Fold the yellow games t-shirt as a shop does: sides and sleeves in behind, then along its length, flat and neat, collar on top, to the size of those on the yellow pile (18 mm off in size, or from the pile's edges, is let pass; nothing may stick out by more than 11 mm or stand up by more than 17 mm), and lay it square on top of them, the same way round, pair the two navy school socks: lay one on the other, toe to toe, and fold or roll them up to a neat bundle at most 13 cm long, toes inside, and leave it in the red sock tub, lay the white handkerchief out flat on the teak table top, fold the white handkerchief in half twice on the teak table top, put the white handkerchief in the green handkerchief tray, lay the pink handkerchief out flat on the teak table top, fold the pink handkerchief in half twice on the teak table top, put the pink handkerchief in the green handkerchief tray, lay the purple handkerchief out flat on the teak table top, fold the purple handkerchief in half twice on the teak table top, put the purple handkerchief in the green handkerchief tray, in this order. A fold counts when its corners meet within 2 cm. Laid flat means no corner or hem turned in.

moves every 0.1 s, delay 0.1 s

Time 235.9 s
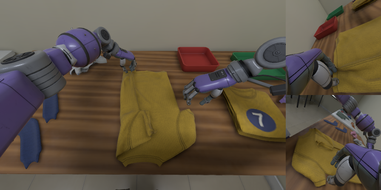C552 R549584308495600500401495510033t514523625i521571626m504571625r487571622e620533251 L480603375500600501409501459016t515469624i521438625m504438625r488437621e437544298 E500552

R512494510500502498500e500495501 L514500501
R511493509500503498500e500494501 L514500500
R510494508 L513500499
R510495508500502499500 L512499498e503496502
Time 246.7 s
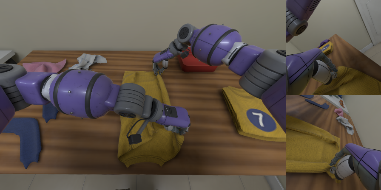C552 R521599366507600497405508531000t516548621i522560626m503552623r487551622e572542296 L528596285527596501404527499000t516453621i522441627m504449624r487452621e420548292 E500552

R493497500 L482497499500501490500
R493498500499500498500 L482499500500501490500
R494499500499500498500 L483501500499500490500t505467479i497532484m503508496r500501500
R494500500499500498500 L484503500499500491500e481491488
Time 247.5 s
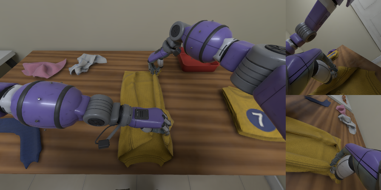C552 R516599366514599495406514530000t516548621i521560626m503552623r487550622e566540298 L516596285552585500415552500000t518452621i523441627m505450624r487453621e401544281 E500552

R498502500500500498500 L494506500500500493500
R498502500500500498500 L495506500500500494500m502507496e504488506
R498502500 L497505500499500494500e504493505
R499502501499500499500 L498504500499500495500
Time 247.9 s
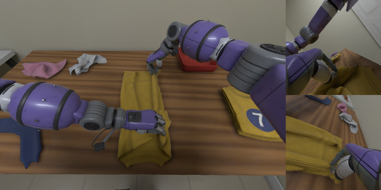C552 R516600366516598495406517530000t516548621i521560626m503552623r487550622e564540299 L513598285561579501421561499000t517451621i523441627m503453622r488453621e401538282 E500552

hold
hold
hold
hold
R500500500501500501500t505529482i498472487m502492496 L500501500501500501500t504471482i496530486m502505497r500499500
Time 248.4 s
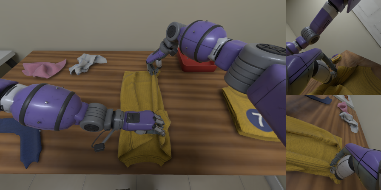C552 R516600366517598494406518530000t516548621i521560626m503552623r487550622e563540299 L513599285563577500423563499000t517451621i523441627m503453622r488453621e402538283 E500552

R499500500501499502500t502513494i499483493m502499499r500505500 L499502501501501503500t501487493i497518492m502498499r500495500
R498500501501499502500t500493502i499496498m501506501r500509500 L499502501500501504500t499508501i498504497m501490502r500488501
R498500501501500503500t499488504i499498499m501505502r500507500 L499502501500500504500t498511503i498504498m500492502r500492500
R497501500502501504500t498481504i499502499m500511502r500509500 L499502501500500507500t497519504i498499498m500486503r500490500
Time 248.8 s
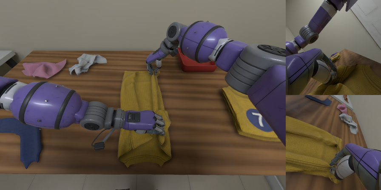C552 R515600366515599495406515530000t516545622i522560626m504555624r487557622e563541299 L513600285560580500420560500000t517453621i522440626m504448623r487445622e402537284 E500552

R498502500502501504500i499501499m500506501r500503500 L498502501500500511500t497515503i499499499m501491502r500496500
R497502501501501504500t499490500i500506500m500507500r500506500 L498501501500500513500t499511501i500492500m501491501r500492500
R497502502501501504500t500500499i500502501m500501500r500501500 L497501501500500513500t500502500i500497501m500499500r500497500
R496502502502501505500t500497500i500506501m500504500r500506500 L497501501500500513500t501503500i501493501m500496500r500494500e497513495
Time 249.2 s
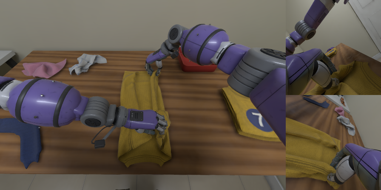C552 R514601367509600497405509531020t515528625i521563625m504564625r487563622e565542298 L512601285546589500411546500020t514471625i521438625m504435626r487437621e401538283 E500552

R496503501502501505500t500499500i500503500m500502500r500503500 L497502502500500513500t501501500i500497500m500499500r500497500
R495503501501501504500t500495500i500505500m500505500r500506500 L496501503500500513500t500505500i500495500m500495500r500495500
R494501502501501504500t500499500i500501500m500501500r500501500 L496500503501500512500t500502500i500499500m500499500r500498500
R492501502502502504500t500497500i500503500m500503500r500503500 L494499503500500509500t500504500i500497500m500497500r500497500
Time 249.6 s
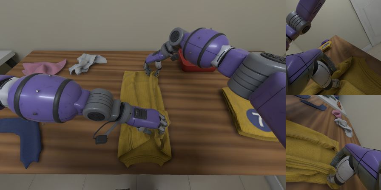C552 R511602367502600499406502533027t515526624i521568626m504568625r487568622e566544297 L509601286529596500404529500026t515474624i521433625m504432625r487432621e402540283 E500552

R490501501502503504500 L491499503500500506500t500502500
R487500501501503504500t500498500m500503500r500503500 L488500504500501505500t500503500i500497500m500497500r500498500
R484500502501503504500i500501500 L484500504500501504500r500498500
R481500503502503503500t501498500i500501500e493500502 L481500504500501504500
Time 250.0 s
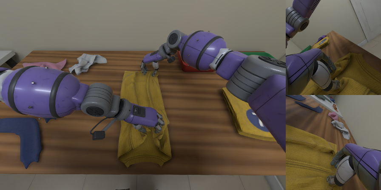C552 R506602368496600502407496537031t514524624i521570626m504570625r487571622e566546297 L505601288520598500402520501031t515476624i521430625m504430626r487430621e402536284 E500552

R481500503502503503500i500502500m500501500r500501500e493499502 L480500504500501504500t500502500i500499500m500499500
R481500502502502504500 L480500503500501505500i500499500r500499500
R482500502502503504500t500499500m500501500r500501500 L480499504500501505500i500498500m500499500r500499500
R486500502501503504500 L482499503500501504500i500499500
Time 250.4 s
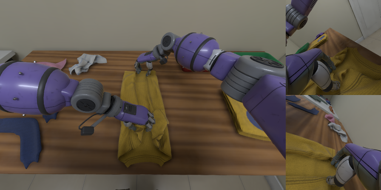C552 R498602369491600504409490540034t515522624i521572626m504571626r487572622e563546297 L496601289514599500401514503034t515478624i521429625m504429626r487428621e398531280 E500552

R489499501501503503500 L485499502500501504500
R493497501501502502500 L487498501500500501500
R495494500501501501500 L490496501500500498500
R496490500500501500500 L491492500500500497500
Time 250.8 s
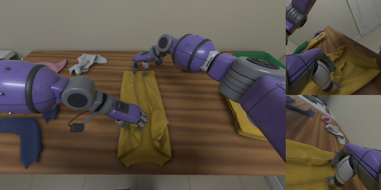C552 R494601370488599506411486543035t515522624i521572626m504572626r487573622e562547297 L489600290511599500401511503035t515478624i521428625m504428626r487428622e394529277 E500552

R497486500500502500500 L491489500500500496500
R498483500500502500500 L492486500500500496500
R501484500t500501500i500499500m500499500r501499500 L493486500499500496500
R508488500 L491489500
